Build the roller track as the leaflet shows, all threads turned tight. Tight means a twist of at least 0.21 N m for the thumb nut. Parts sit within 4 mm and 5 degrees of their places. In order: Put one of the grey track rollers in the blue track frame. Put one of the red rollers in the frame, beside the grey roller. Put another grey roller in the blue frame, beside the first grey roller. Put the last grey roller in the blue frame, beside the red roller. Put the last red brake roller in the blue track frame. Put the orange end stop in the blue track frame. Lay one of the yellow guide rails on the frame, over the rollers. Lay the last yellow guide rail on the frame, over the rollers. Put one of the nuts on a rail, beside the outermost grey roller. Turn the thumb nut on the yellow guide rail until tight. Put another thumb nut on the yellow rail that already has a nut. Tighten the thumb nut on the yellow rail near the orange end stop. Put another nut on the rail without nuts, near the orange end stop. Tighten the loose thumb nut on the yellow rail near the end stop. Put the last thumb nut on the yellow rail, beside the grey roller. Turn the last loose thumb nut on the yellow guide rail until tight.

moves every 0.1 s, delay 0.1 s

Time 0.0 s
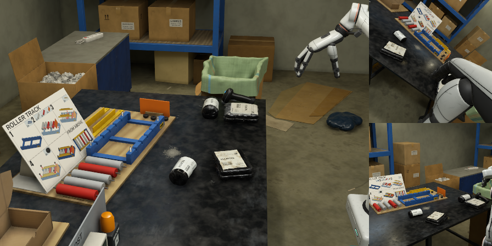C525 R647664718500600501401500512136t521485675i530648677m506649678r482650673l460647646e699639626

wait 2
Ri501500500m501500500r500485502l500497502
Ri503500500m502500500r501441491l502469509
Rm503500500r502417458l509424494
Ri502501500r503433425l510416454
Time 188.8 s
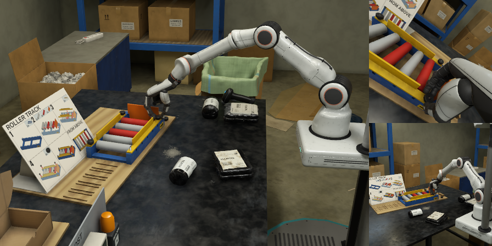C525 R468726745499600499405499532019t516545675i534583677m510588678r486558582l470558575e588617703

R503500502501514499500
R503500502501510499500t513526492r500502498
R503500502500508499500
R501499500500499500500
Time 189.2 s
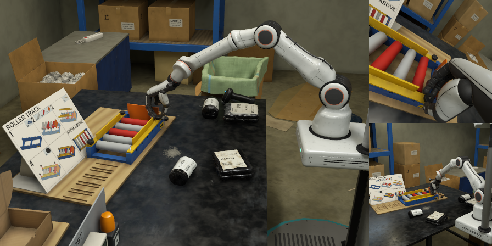C525 R468726745499600500412499547018t516545675i534583677m508588678r486560580l469559572e587616700

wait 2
Rt513526491r499501499
hold
Rt511521493i498491497m500484493r500501500
Rt504508498i499497499m500494498r501500500
Rt499500500i500501500m499500500
Rt499499500m500501500
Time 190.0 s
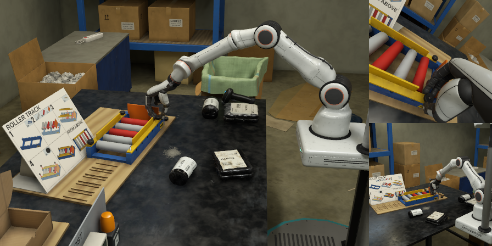C525 R468726745499600500411499545020t517544676i534583677m508588679r486561580l469559572e587616700

Rt500499500i500502500m500502500
Rt501498500i500502500m500502500
Rt501495500i500506500m500506499r499499501l500499501
Rt503493500i500510500m500506499r499498506l500498505
Rt503496501r499498505l501496506
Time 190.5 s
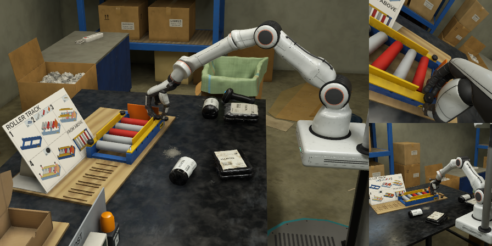C525 R468726745499600500411499545027t517541676i534587677m508592678r486560580l469559572e587616700

Rt503499501m501502500r500498509l501498507
Ri500501501m501500500r500499507
Rr500499506l501500503
Rr500500503l501500502
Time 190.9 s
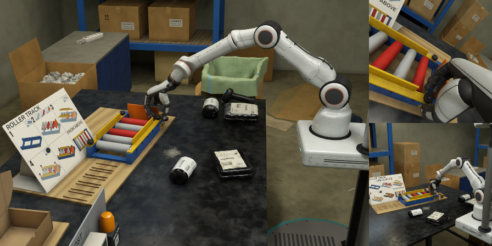C525 R468726745499600500411499546038t521537677i534596678m509596678r486557590l469556580e587616700

Rr500500502l501500503
Rr500500502
Rl500500502
R501498500
R501493500
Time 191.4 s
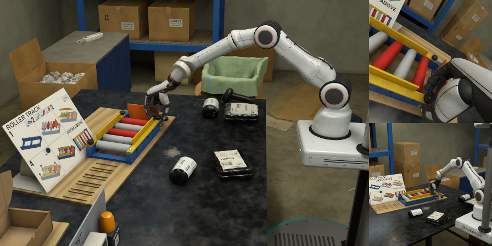C525 R468726745499600500411499546037t521537677i534596678m509596678r486557594l470556584e587616700

R501486500
R501476500500499500500
R501469500500498500500
R503471506500495500500
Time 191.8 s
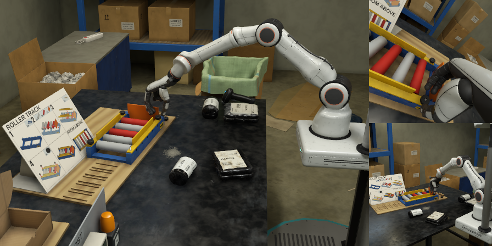C525 R468719745499600500411499545037t521537677i534596678m509596678r486557594l469555584e589614700

R505480515500492500500
R509491527499489500500
R512496537499487500500
R514503543499485500500
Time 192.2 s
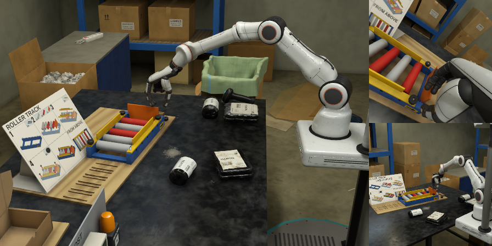C525 R470712753500600500405500532037t521537677i534596678m509596678r486557594l469556584e592613703

R515511545499483500500
R513523539500482500500
R509535529500483501500
R506540516500487501500
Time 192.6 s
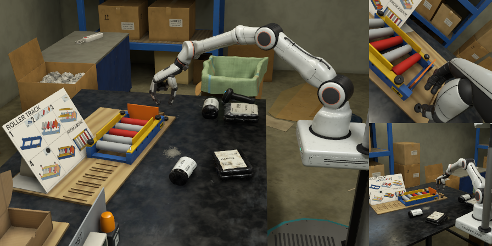C525 R476719771501600500400500507037t521537677i534596678m509596678r486557594l469556584e591622716

R504538507500491501500
R501526501
R501517500500499500500
R501507500
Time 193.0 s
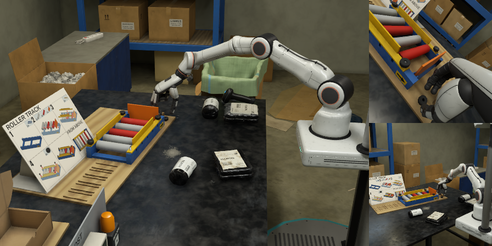C525 R476733774500600500400500495037t521537677i534596678m509596678r486557594l469556584e589635723

hold
hold
hold
R501499499
R501500499
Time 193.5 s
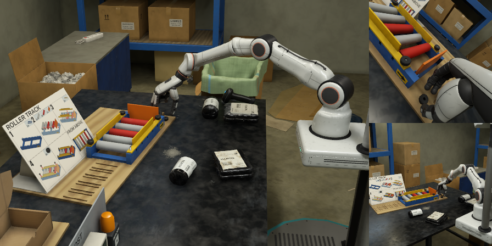C525 R477735774500600500400500495037t521537677i534596678m509596678r486557594l469556584e588636723

R500502498
R500506497
R500510498
R501511499
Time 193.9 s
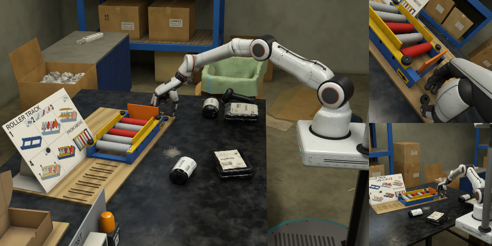C525 R476737774500600500400500495037t521537677i534596678m509596678r486557594l469556584e588636723

R501509499
R501505499
R501502499
hold
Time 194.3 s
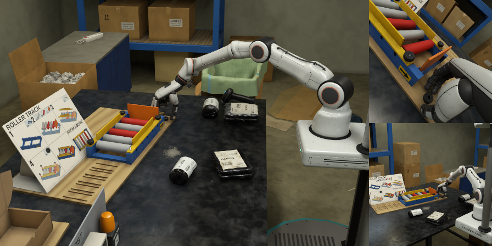C525 R476741773500600500400500495037t521537677i534596678m509596678r486557594l469556584e587639723

hold
Rt501501500i500498500
Rt501507500i500493500m500494500
Rt500512500i500488500m500488500
Rt500511500i499494500m500489500
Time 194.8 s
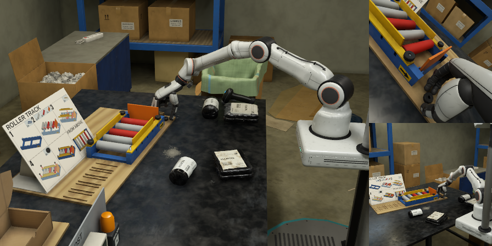C525 R476741773500600500400500495029t522541677i534591678m509592678r486557594l469556584e587639723

Rt500499500i499494500m500499500
Rt500506498i499497499m500498498r500500499l501500499
Rt501512496i499495498m500495497r500500496l501501496
Rt501515496
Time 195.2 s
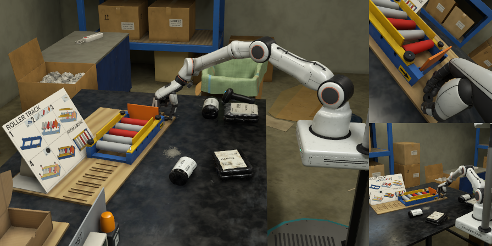C525 R476741773500600500400500495022t521544677i534586679m509588678r486557593l470556584e587639723

Rt501511497r500500496l501501496
R501495499t501509497r500500496l501501497
R501489499m499495498r500500496l501501497
R500477499r500501496l500501497
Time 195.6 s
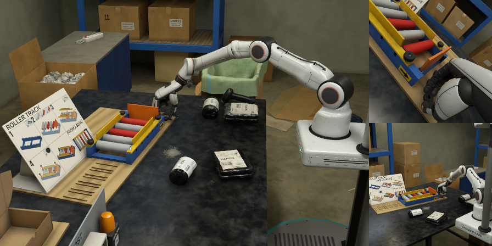C525 R476740773500600500400500495021t521545676i534586678m509588678r486557588l470557578e587638723

R500466499r500501496l500501497
R500455496500499500500t501510497r500501496l500501497
R499449491r500501496l500501497
R495454480t501510498
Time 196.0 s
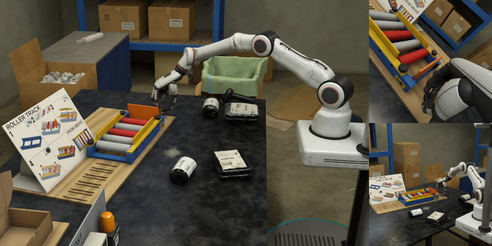C525 R476724773500600500400500495021t522545676i534586678m508588678r486558583l470559574e589632722

R491464467t501511497i499494498m500494498r499502498l500501498
R488476455t501513497i499493498
R486487451t501514496m500493497r499502499
R485496448500499500500r500502499
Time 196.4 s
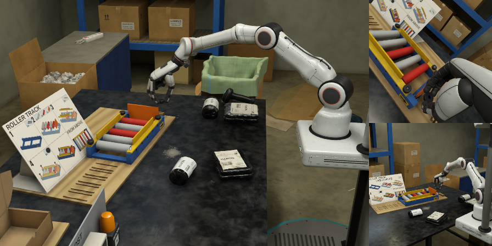C525 R472711758500600500400500495020t521545676i534586678m509588678r486560580l469560572e591621714

R485500447
R486501448500499500500
R486501447
R485501448500499500500
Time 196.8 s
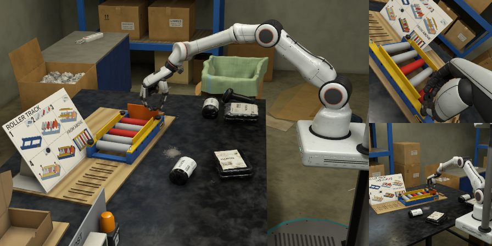C525 R465711735500600500400500494020t522545676i534586678m509588678r486561580l469560572e589616704

R485501448
R486501449
R486501449500499500500
R485502448
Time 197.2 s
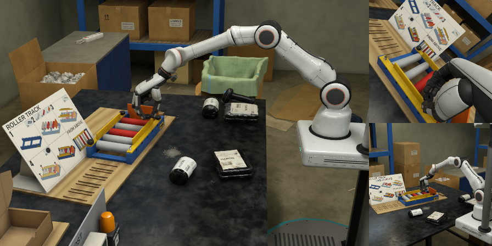C525 R458712712500600500400500493020t522545676i534586678m509588678r486561580l469560572e586615694

R485502449
R486502448t500512497i499494498m500494498
R486501447500499501500t500513497i499493498
R486503451
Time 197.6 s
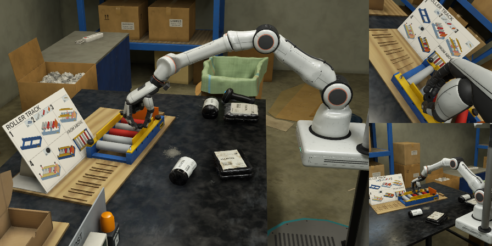C525 R452713689501600500400501492020t521545676i534586678m509588678r486561580l469560572e582617685

R486505453m500493497
R488509460t501512496i499495498m500494497
R491511468t501511497
R495512480t501510497m499495498
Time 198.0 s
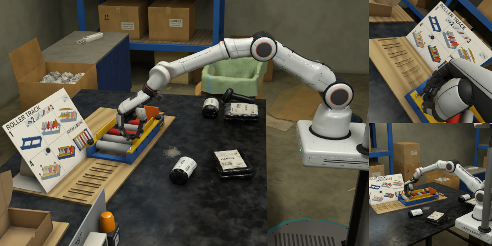C525 R446717670500600501400501491020t521545676i534586678m509588677r486561580l469560572e578622676

R498510490t501511497m499494498
R500505498t501510498i499496499m500495498
Rt501509498
hold
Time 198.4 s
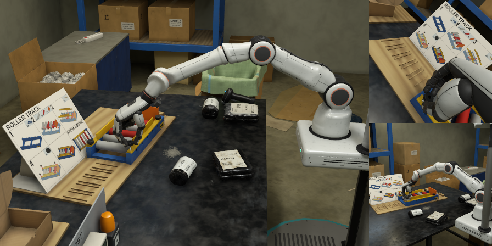C525 R444721666500600501400500491021t521545676i534586678m509588677r486561580l469560572e576625674

R501499501
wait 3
R502499502
hold
hold
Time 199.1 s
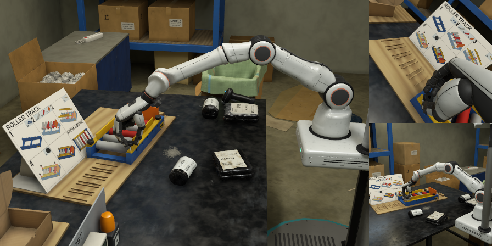C525 R445721666500600500400500491021t521545676i534586678m509588677r486561580l469560572e576625674

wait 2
R500501500
R500504500
R500505500
R500504501
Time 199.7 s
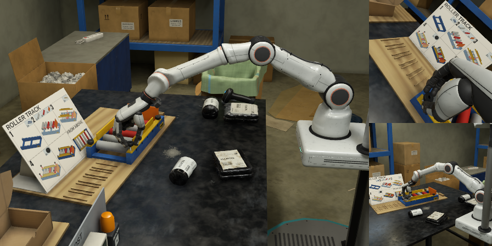C525 R444722666500600500400500491021t521545676i534586678m509588677r486561580l469560572e576626674

R500503501
R500504501
R501505501
R501504501t501511498
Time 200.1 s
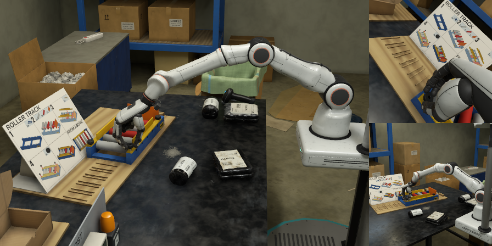C525 R444724666500600500400500491021t521545676i534586678m509588677r486561580l469560572e575627674

Rt501512497i499495499
Rt500511497i499496499
Rt500513497i499495499
Rt501514496i499495498m499495498
Rt500507498i500497499m500497499
Rt500499500i500501500m501500500
Rm500501500
Rt500499500i500502500m500502500
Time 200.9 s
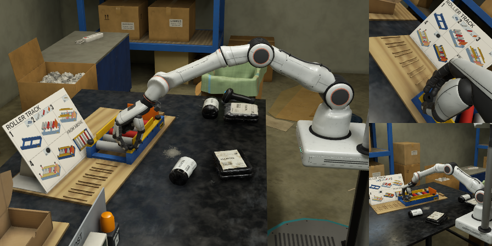C525 R444725666500600500400500491023t522543677i534586678m509588677r486561580l469560572e575628674

Rt500499500i500503500m500503500
Rt500498500i500503500m500503500
R501499500t500494500i500507500m500505500r500497504l501498504
Rt500495500r500496505l500498504
Rt500498500m500503501r500498508l501497508
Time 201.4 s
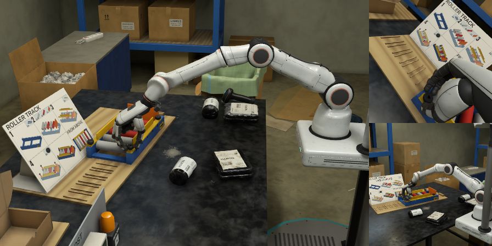C525 R444725666500600500400500491031t521540677i534591678m509592677r486560581l469559573e575628674

Rr500499505l500499505
R500498500499500502500r500500503l500500504
R497496501499500507500r500500503l500500502
R494495497499500508500r500500503l501500502
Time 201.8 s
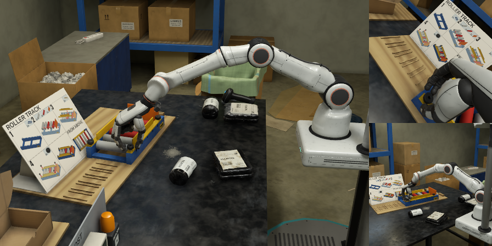C525 R444725666499600500400499491036t521537677i534595678m509595678r486557588l469557580e575627674

R491496488500500505500r500500503l501500502
R485498484r500500503l501500502
R478499489t501507499r500500503l500499502
R477499501t500511498
